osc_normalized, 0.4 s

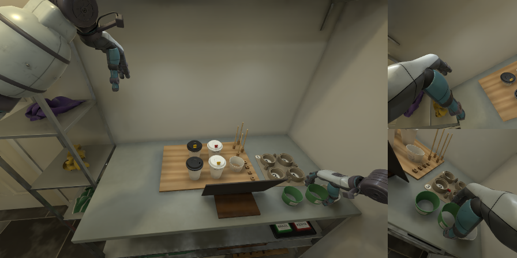R 471 -634 91, 1 -1 -100, 100 -1 1, 74, tips 21 10 154, 34 106 155, 9 103 155. L 741 197 563, 0 0 -100, -100 0 0, 119, tips 22 14 152, 30 -130 154, 6 -130 154. Base. Camera 133 -10 751, 81 -10 -58, -12 -99 0

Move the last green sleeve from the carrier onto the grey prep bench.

[-0.016, -0.001, -0.148, 0.000, 0.000, 0.000, -0.24, 0.001, -0.007, -0.003, 0.000, 0.000, 0.000, 0.000, 0.000, 0.000, 0.000, 0.000, 0.000, 0.000, 0.000, 0.000, -1.00, 0.000, 0.000, 0.000, 0.000, 0.000, 0.000, 0.000, 0.000, 0.000, 0.000, 0.000, 0.000]
